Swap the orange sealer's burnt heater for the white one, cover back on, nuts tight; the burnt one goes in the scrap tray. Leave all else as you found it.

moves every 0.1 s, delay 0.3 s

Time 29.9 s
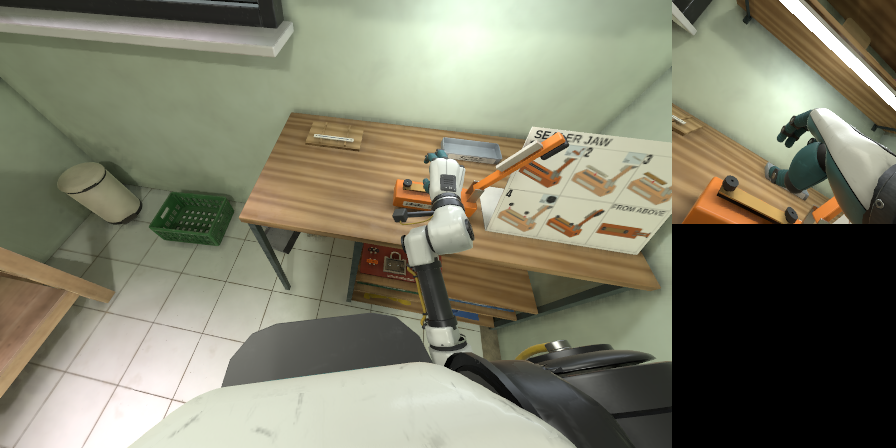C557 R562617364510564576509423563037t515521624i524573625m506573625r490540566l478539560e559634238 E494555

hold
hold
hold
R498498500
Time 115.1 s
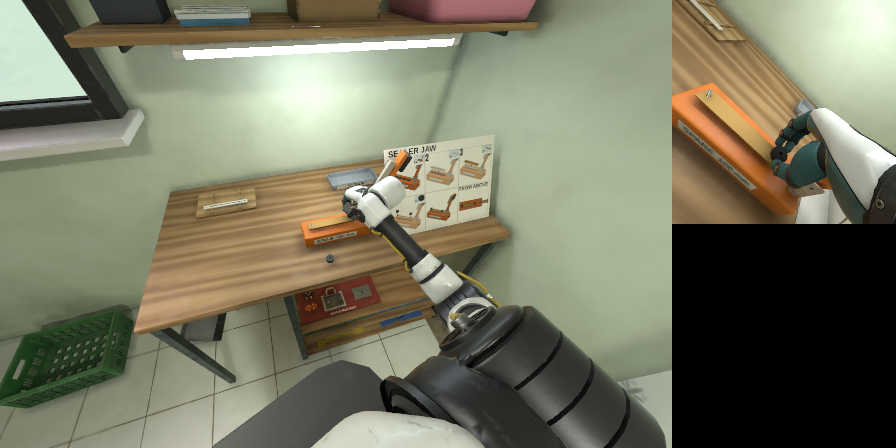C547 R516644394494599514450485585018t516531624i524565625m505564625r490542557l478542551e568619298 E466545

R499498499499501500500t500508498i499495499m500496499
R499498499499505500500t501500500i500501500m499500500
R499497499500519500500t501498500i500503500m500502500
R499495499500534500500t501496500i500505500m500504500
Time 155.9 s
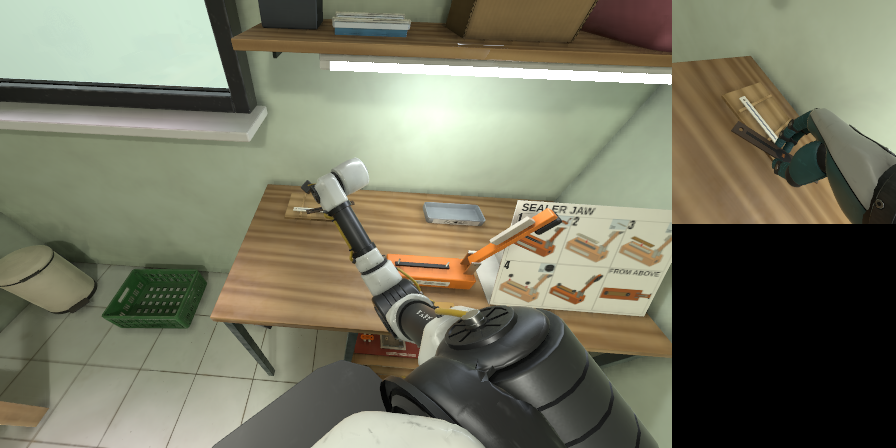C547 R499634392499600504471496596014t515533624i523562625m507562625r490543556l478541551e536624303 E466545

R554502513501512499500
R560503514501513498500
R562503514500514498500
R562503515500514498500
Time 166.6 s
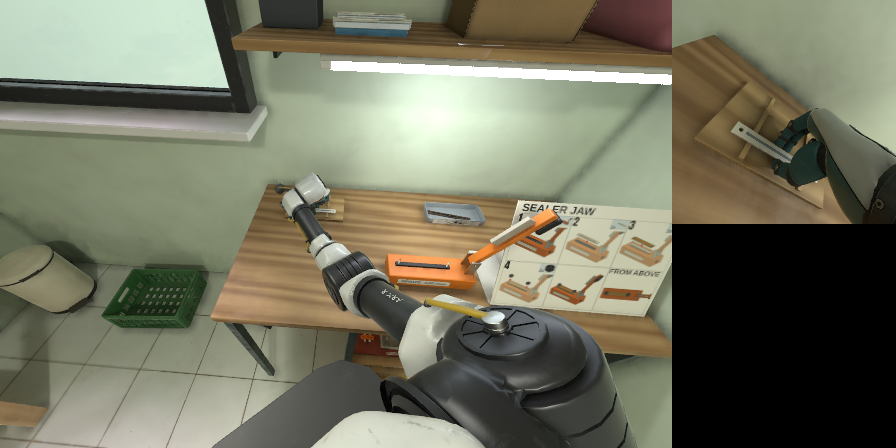C547 R483658414500600504507495600014t515532624i524562625m507562625r490540565l479539558e510612312 E466545

R499496498r500500497l500500498
R499490498
R500483498r500501497l500501498
R502472495500499500500
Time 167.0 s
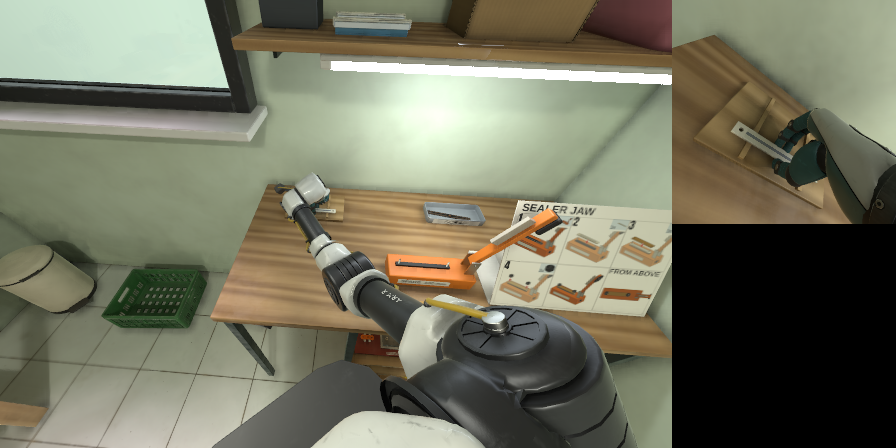C547 R483658414500600505507495600014t515533624i524561625m507562625r490540561l479539555e510612312 E466545

R505463489500497500500
R508459479500492500500r499501499l500501499
R511460473500488500500
R511467473500488500500
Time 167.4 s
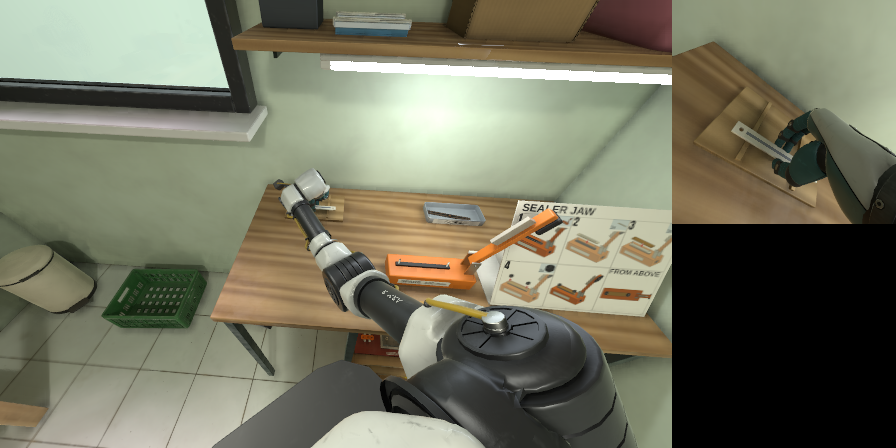C547 R483653413500600505506495600014t515533624i524561625m507562625r491541558l479540553e510612312 E466545

R508475479499491500500r500501499l500501499
R503487488499495499500
R501494495
hold
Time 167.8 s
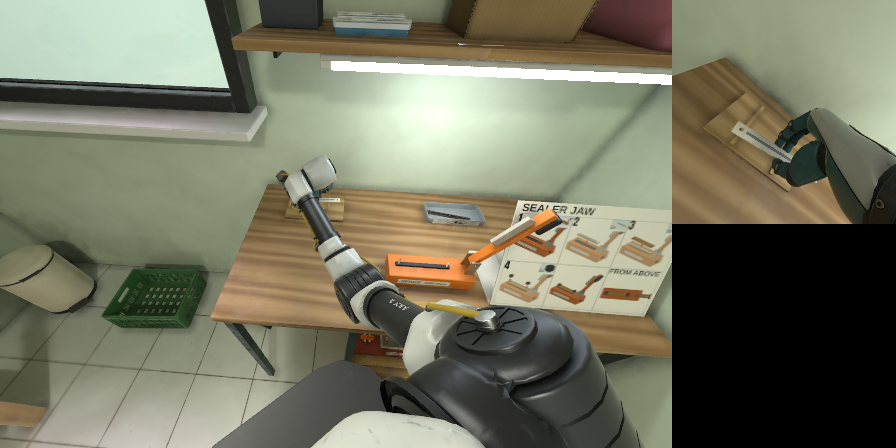C547 R487638405499600506493494600014t515533624i524561625m507562625r490541557l478541552e517618308 E466545

hold
B499500499
B494501491
B485502475
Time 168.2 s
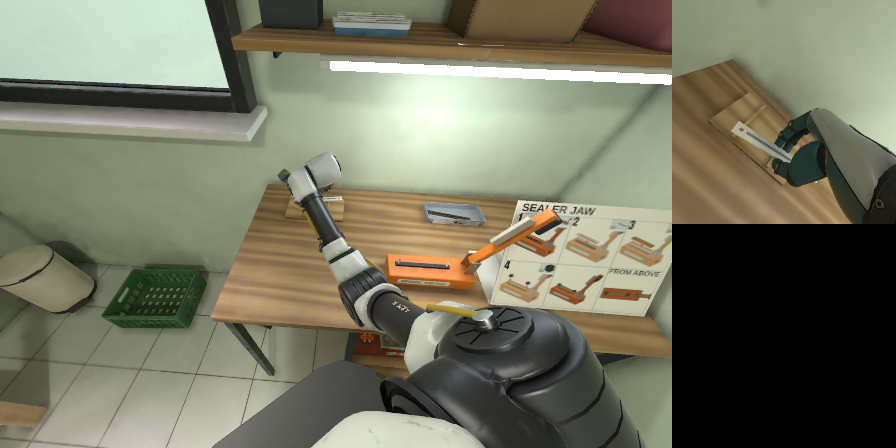C547 R488635402500600505489495599014t515533624i524561625m507562625r490542556l478542551e518619307 E466545

B473504457
B464506444
B458508434
B455509429
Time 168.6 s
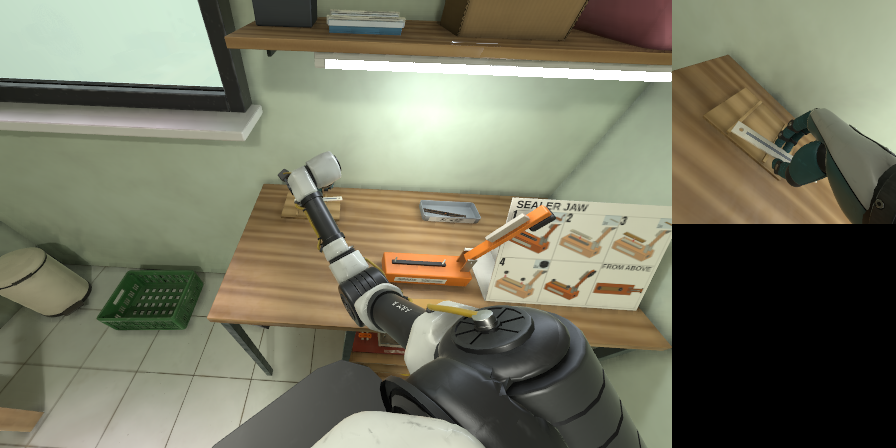C547 R489635401500600504489496599014t515533624i524561625m507562625r490542556l478542551e520619305 E466545

B457508432
B462507439
B469505450
B479503467
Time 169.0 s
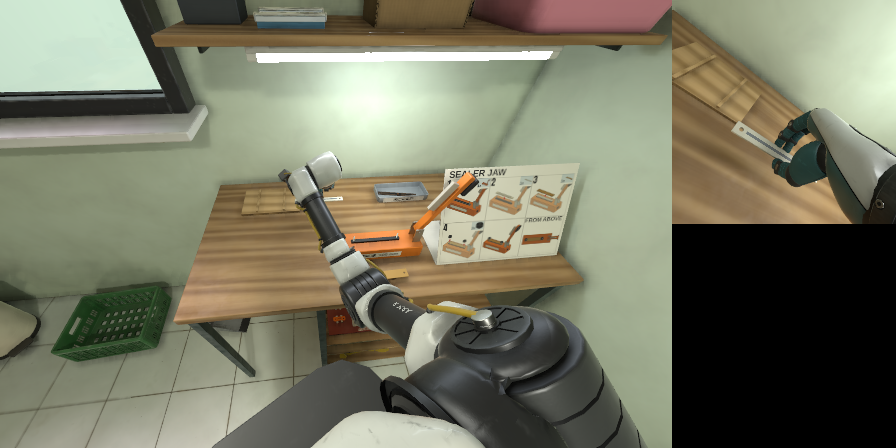C547 R488634401500600505489495599014t515533624i524561625m507562625r490542556l478542551e518620307 E466545

B490502485
hold
Rt500508498m499495498r500501500
hold
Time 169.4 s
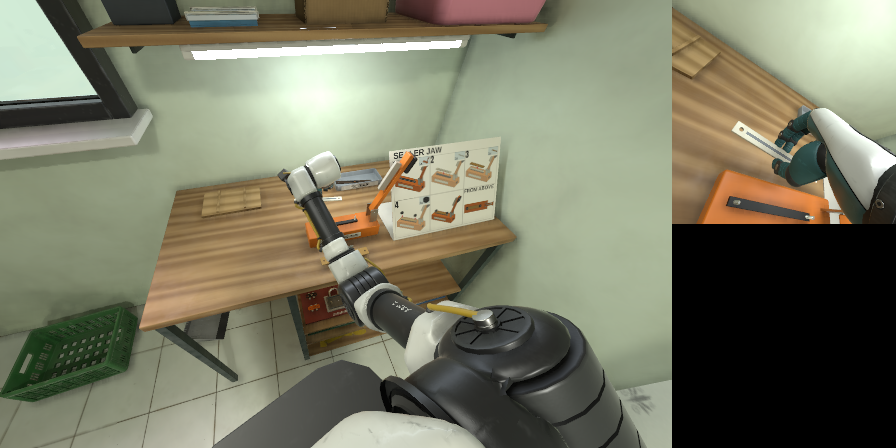C547 R488634402500600505489495599014t515533624i524561625m507562625r490542556l478542551e517619309 E466545

hold
hold
hold
hold
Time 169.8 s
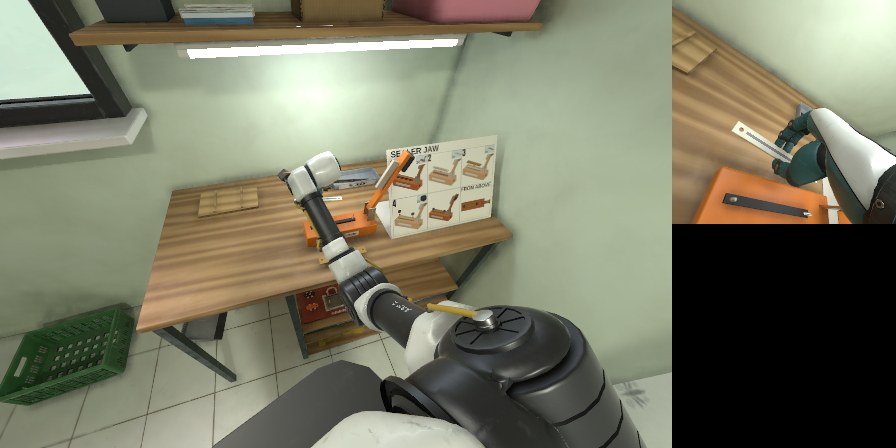C547 R488635402500600504489496599014t515532624i524561625m506561625r490543556l478542551e519619307 E466545

hold
hold
hold
R505499491500498500500
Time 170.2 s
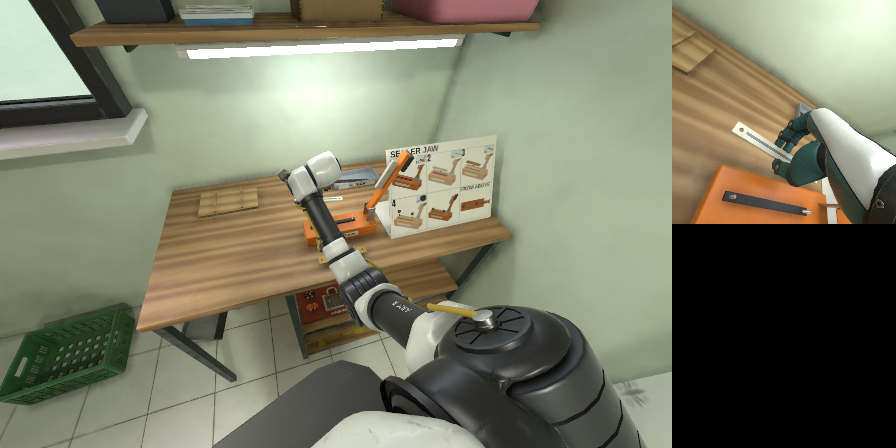C547 R488635402500600505489495599014t515532624i524561625m506561625r490543556l478542551e518619307 E466545

R511500483500496500500
R518501474500494500500
R522502468500493500500
R525503465500492500500
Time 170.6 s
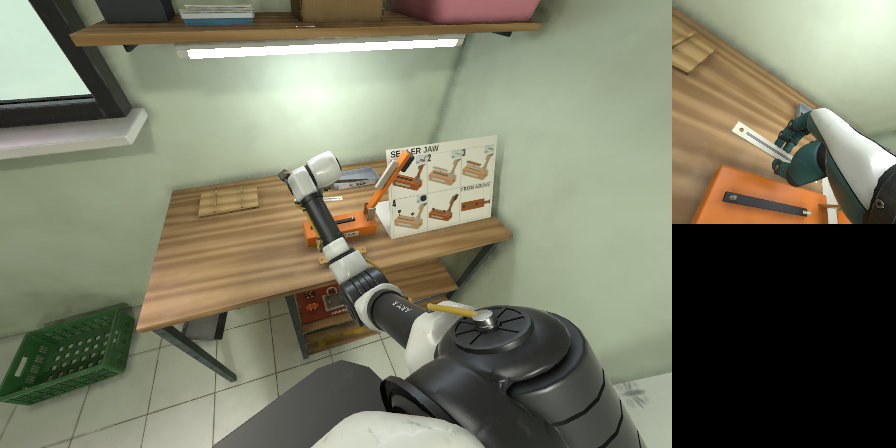C547 R489635401500600504488496599014t515532624i524561625m506561625r490543556l478542551e519620307 E466545

R524503466500492501500
R519502471499493501500
R514501477499495500500
R507500488499497500500
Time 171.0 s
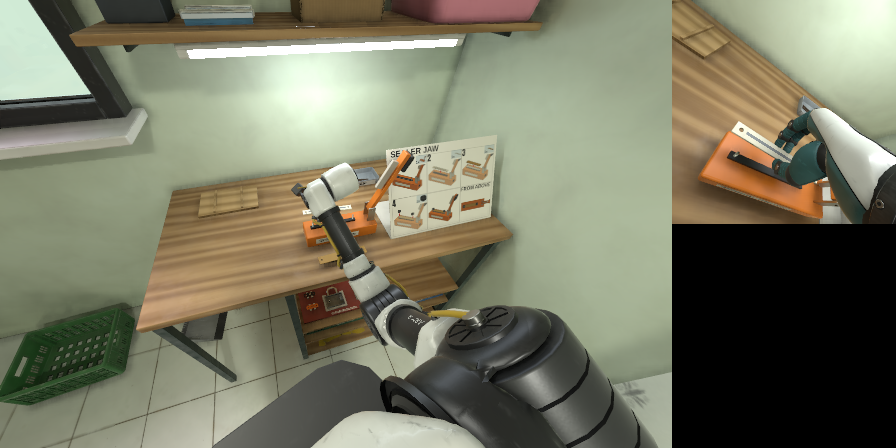C547 R497636390500600505479495598014t515532624i524561625m506561625r490543556l478542551e532627300 E466545

R502499495
hold
hold
R496501512501501498500
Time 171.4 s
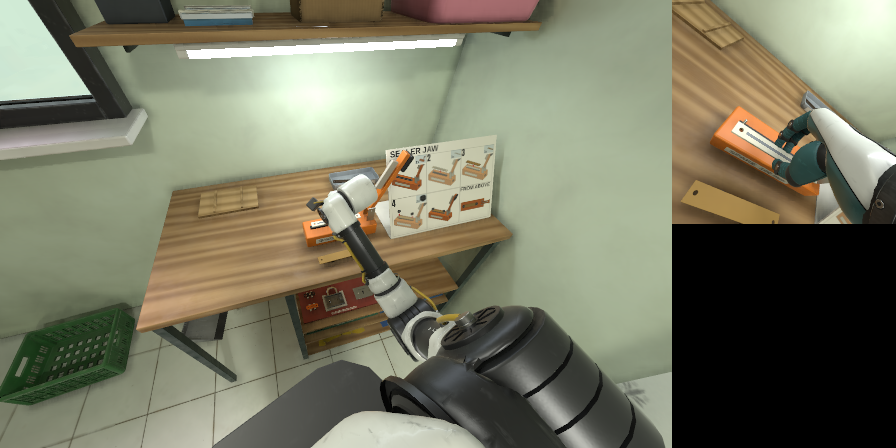C547 R503637381499600504472495596014t515532624i524561625m506561625r490543556l478542551e545629295 E466545

R493504523501501497500
R492507521
R495508511
R498508504
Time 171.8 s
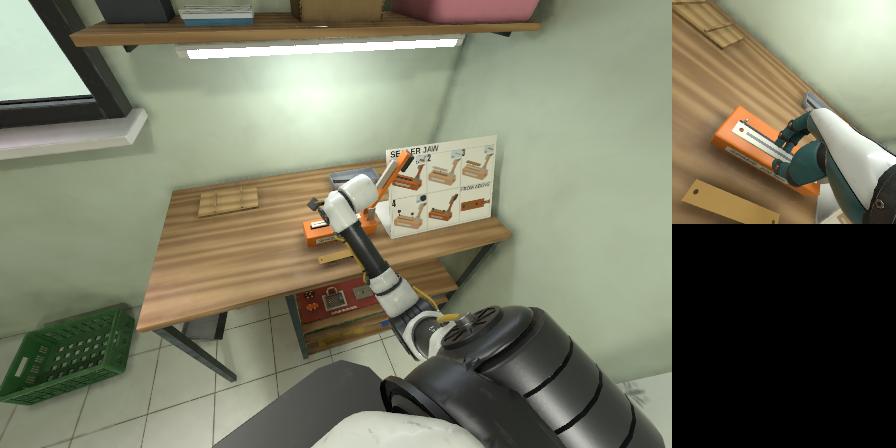C547 R503638383499600504472496596014t515532624i524561625m506561625r490543556l478542551e544629296 E466545

R499506503
R499505502
R498505502
R499504501
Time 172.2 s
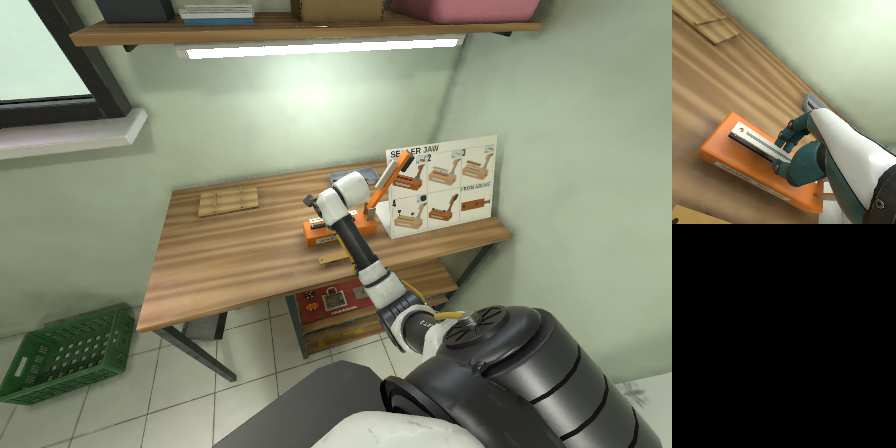C547 R501642389501600504472496596014t515532624i524561625m506561625r490543556l478542551e539628298 E466545

R500502499
hold
hold
hold
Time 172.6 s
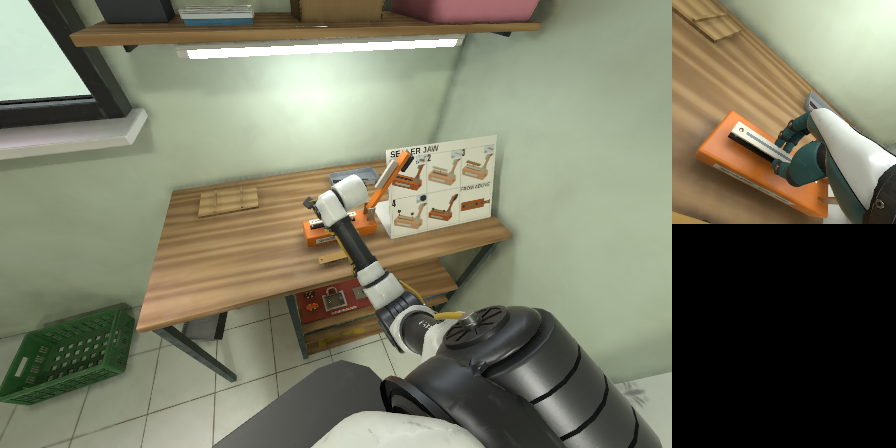C547 R500644390501600505472496596014t515532624i524561625m506561625r490543556l478542551e538628298 E466545

R499502499
R499506499
R500508498
R500507498
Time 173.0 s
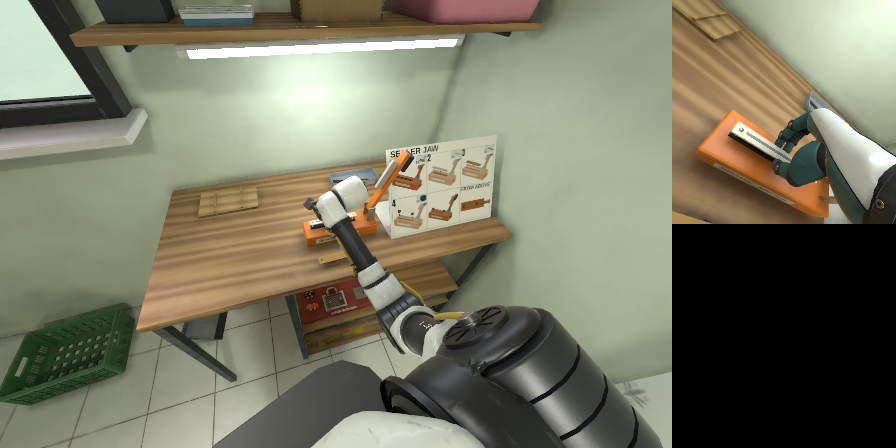C547 R501645390501600505472496596014t515532624i524561625m506561625r490543556l478542551e538628297 E466545

R500504499
hold
hold
hold
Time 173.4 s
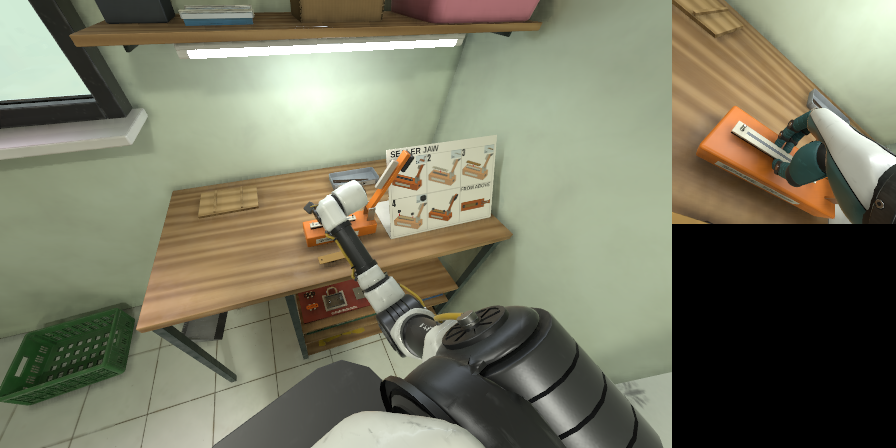C547 R501649390501600505472496596014t515532624i524561625m506561625r490543556l478542551e539629296 E466545

Rt500505499i500498500m500498500
R500497499499500500500t500501500i500499500m500499500
Rt500498500i500502500m500502500
R499498499t500496500i500504500m500504500
hold
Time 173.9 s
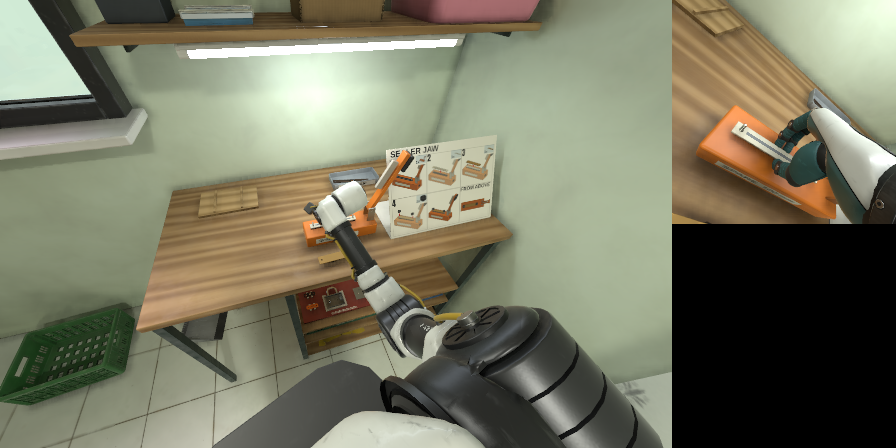C547 R501649390501600505472496596014t515532624i524561625m506561625r490543556l478542551e538629296 E466545

Rr500500501l500500501
R500497498t500495500i500505500m500505500r500499502l501498503
R500491498t501493500i500507500m500507500r500498506l501497504
R501484497r500499504l500499503
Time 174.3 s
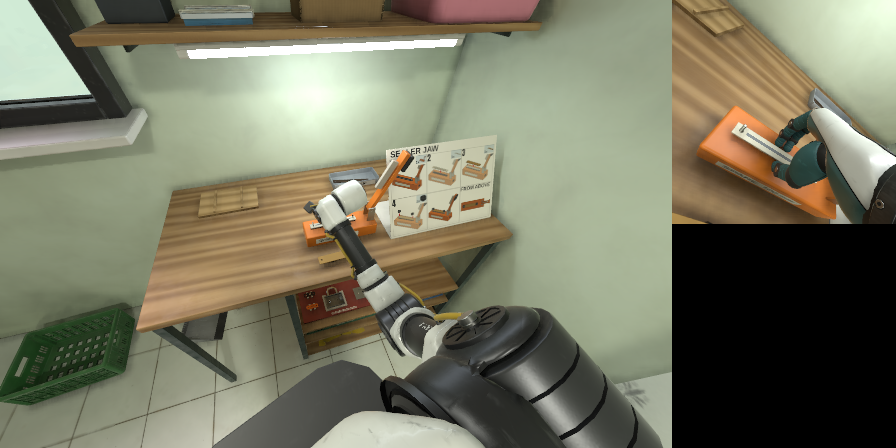C547 R501649390501600504472497596021t514529624i524565625m506565625r490543556l478542551e538628297 E466545

R503476489l500499502
R506473478r500498503l500500502
R511480460r500498504
R515490447500500501500l500500502
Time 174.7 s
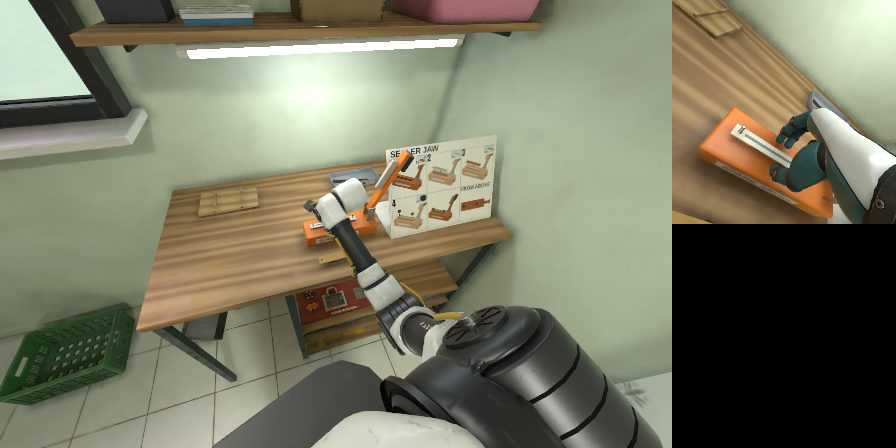C547 R501646390501600504472497596034t515522624i524571625m506572625r490541561l478540555e538628297 E466545

R516506445500499501500r500500502
R513517455500499502500r500501501l501500502
R507525474r500501501
R501524490
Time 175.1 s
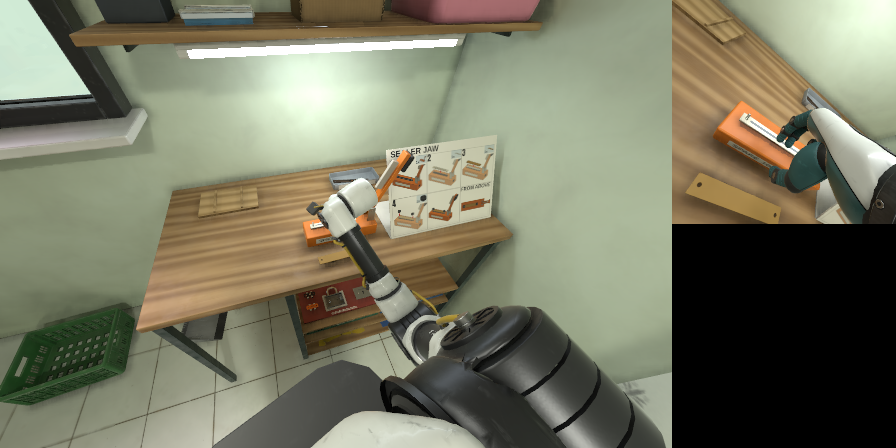C547 R505639376501600504472496596036t515521624i524572625m506573625r490539565l478539557e547631291 E466545

R499515499l500500501
R499506500
hold
hold
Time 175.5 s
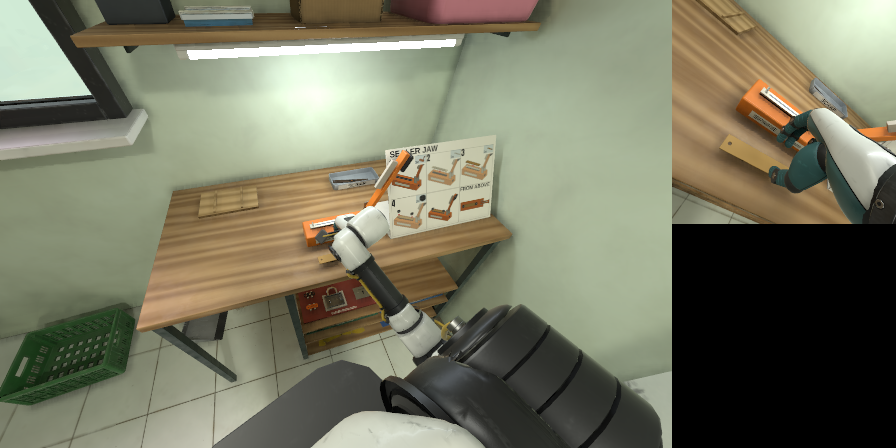C547 R508647364499600505472495596036t515521624i524572625m506573625r490540566l479539559e555634278 E466545

R499505499500499500500
R499512499500498500500
R500519499500498500500
R500520499500498500500
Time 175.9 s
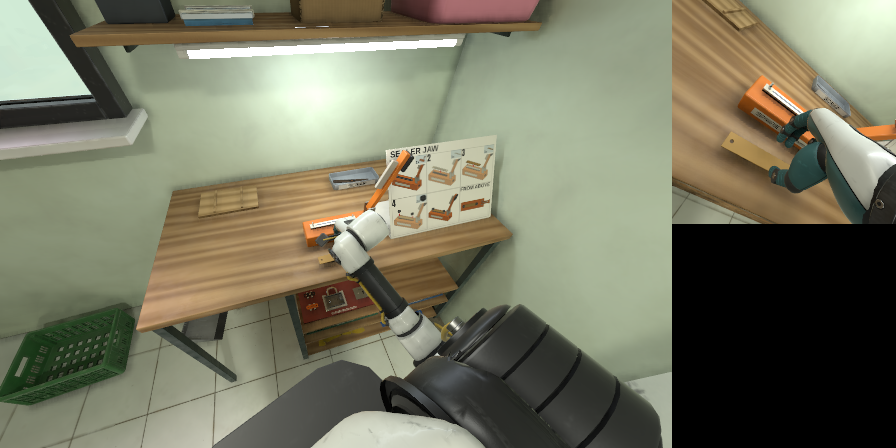C547 R508649364499600504471495596036t515521624i524572625m506573625r490540566l479539559e556634277 E466545

R500517499
R500511499
R500506499
hold
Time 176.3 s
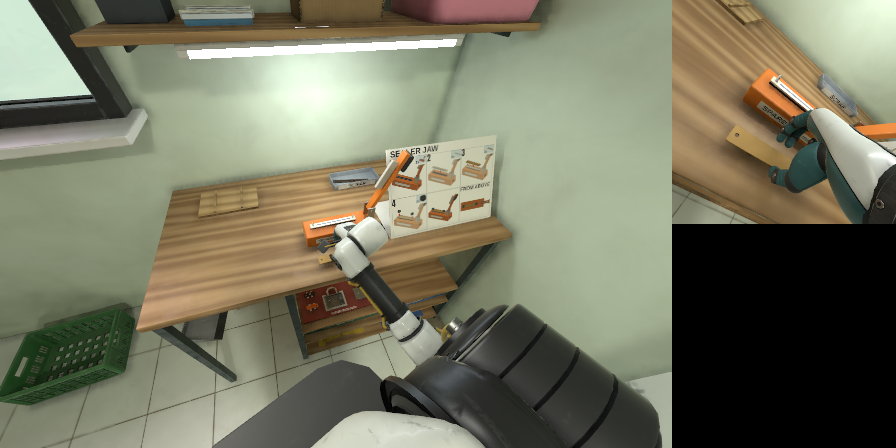C547 R508656364499600504469496595036t515521624i524572625m506573625r490540566l479539559e557634274 E466545

hold
hold
hold
hold
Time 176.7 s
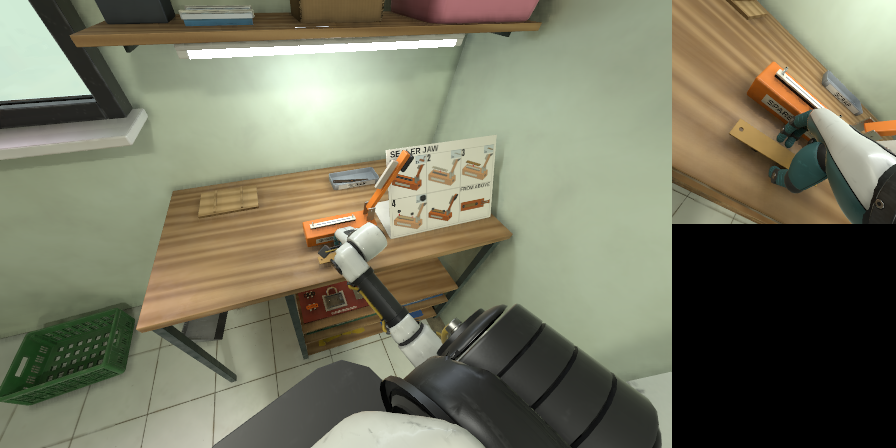C547 R509660364499600504468496595036t515521624i524572625m506573625r490540566l479539559e557634273 E466545

R498498500
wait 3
Rt500505500i500495500m500495500
hold
Ri500495500m500495500
Rt500504500i500496500m500495500
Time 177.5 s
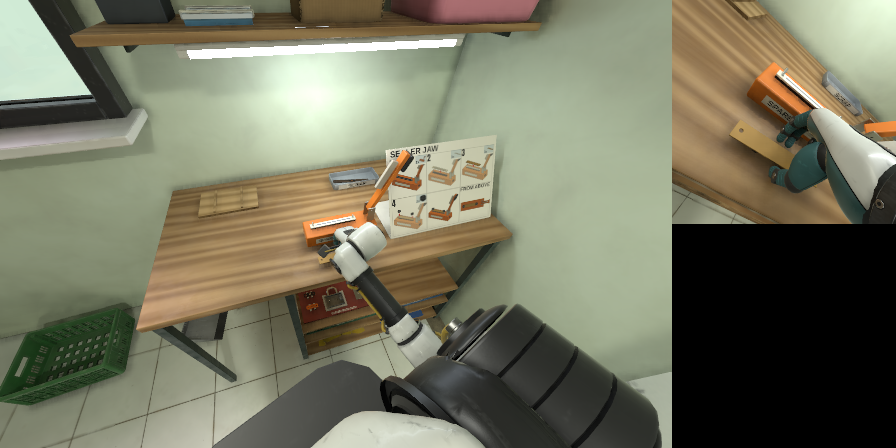C547 R508660364499600504468496595036t515521624i524572625m506572625r490540566l479539559e556635273 E466545

Rt500504500
Rt500503499m500499499
Rt500507498i499497499m500498498r500500497l500500498
Rt501509498i499496499m500496498l501500497
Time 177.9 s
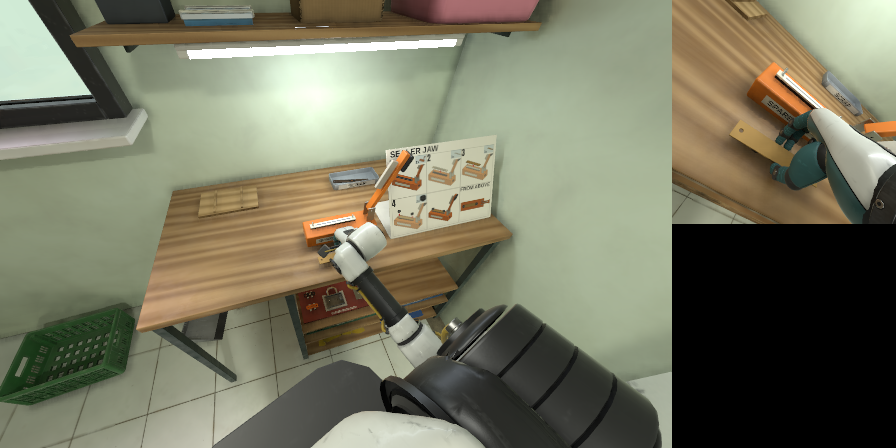C547 R508660364499600504468496595026t515526624i524567626m506566626r490540566l479539559e556635273 E466545

Rr500500497
Rt501509498i499495499m500495499r500500497l501501498
Ri499494499r500500497l500500498
Rt500509498r500500497l500500498
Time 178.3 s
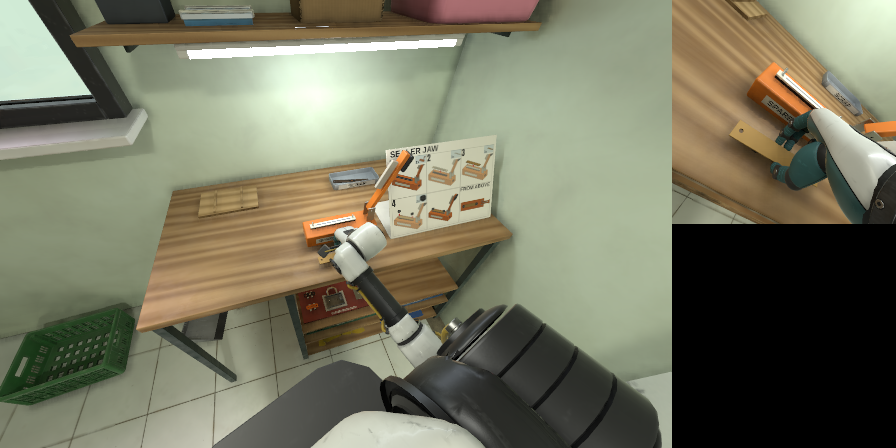C547 R508660364499600504468496595024t515527624i524566626m506566625r490540563l479539557e556635273 E466545

R499494499r500500497l500500498
R499489499
R499479500t501510498r500501497l500501498
R500470500
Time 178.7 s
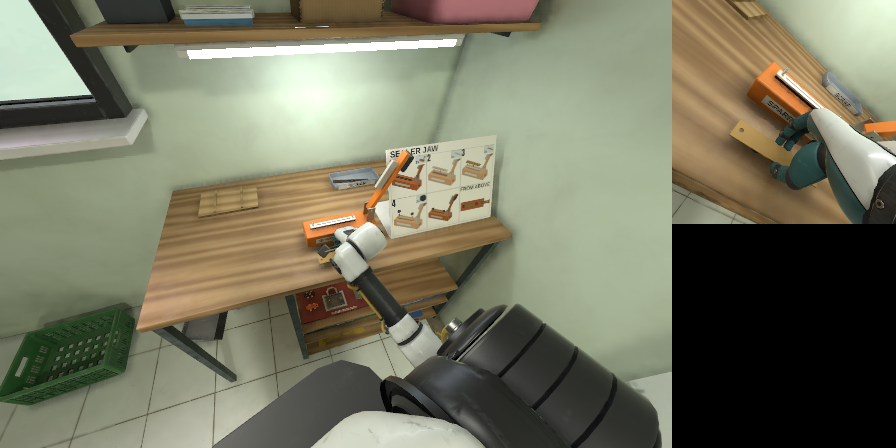C547 R508660364499600504469496595024t515527624i523566626m506566625r490540560l479540555e556635273 E466545

R499458503
R496450508r499501499l500501498
R492456520500501500500
R488475533500502500500
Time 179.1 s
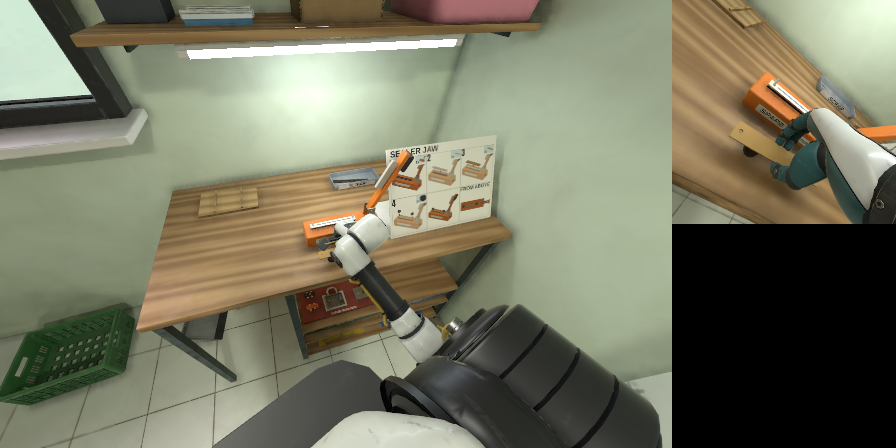C547 R508651364499600504469496595024t515527624i523566626m506566625r491541557l479541552e557634276 E466545

R487493536r500502499
R489500531500502500500
R493501519
R497500508
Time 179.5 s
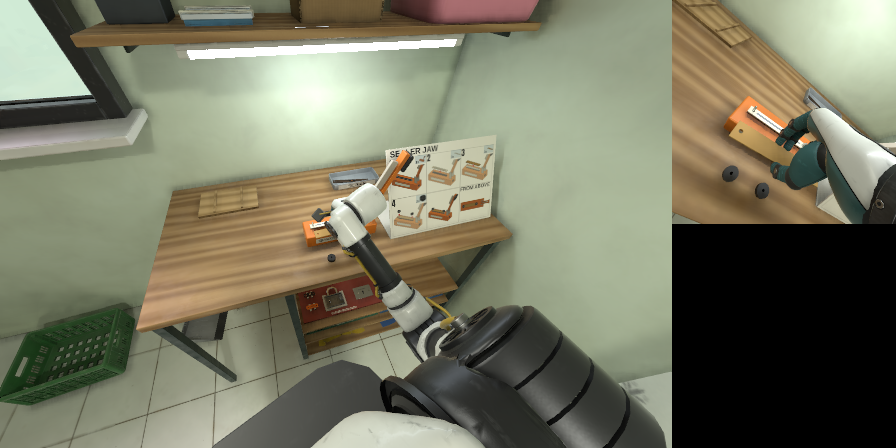C547 R505637374498600504470496595024t515527624i523566626m506566625r490542556l478542551e552630289 E466545

hold
hold
hold
R499498499
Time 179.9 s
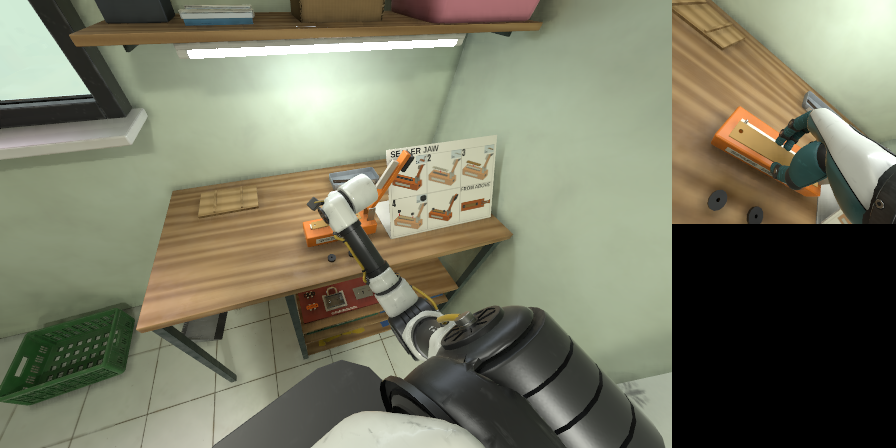C547 R503638381498600504471496596024t515527624i523566626m506566625r490543556l478542551e545629295 E466545

R499498501
R496500511
R493503521500500501500
R493506520
R495508511
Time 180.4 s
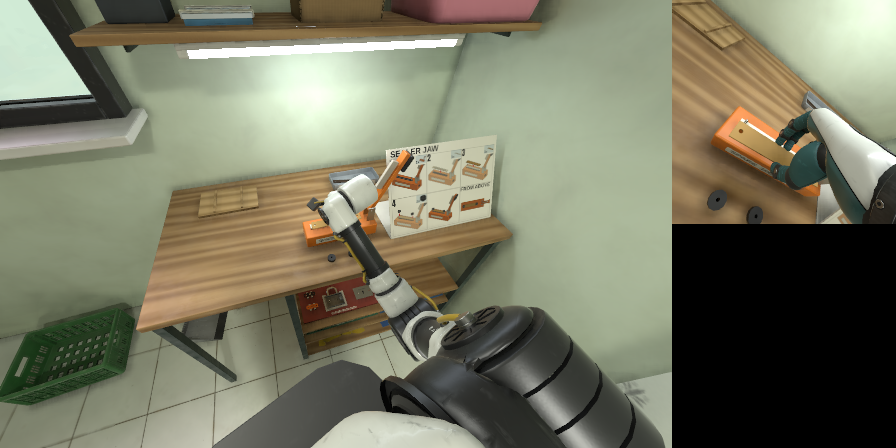C547 R503638381498600504471496596024t515527624i523566626m506566625r490543556l478542551e545629295 E466545

R498508504
R499507502
R499506502
R498505502
